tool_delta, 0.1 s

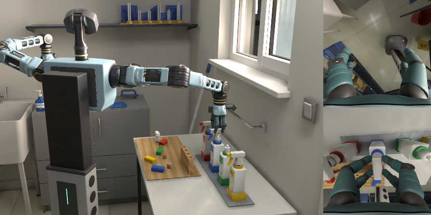R 284 606 1668, -1 100 0, 13 0 -99, 18, tips 19 -17 131, 19 17 131, -19 19 131, -19 -16 131. L -688 404 2080, 0 100 0, 95 0 -31, 112, tips 19 66 131, 19 -66 131, -19 -66 131, -19 66 131. Base. Camera 840, 0 28 96, 100 0 0

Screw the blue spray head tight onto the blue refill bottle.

R500500502500500550483t500516493i500475488m500477489r500523488 L500500500
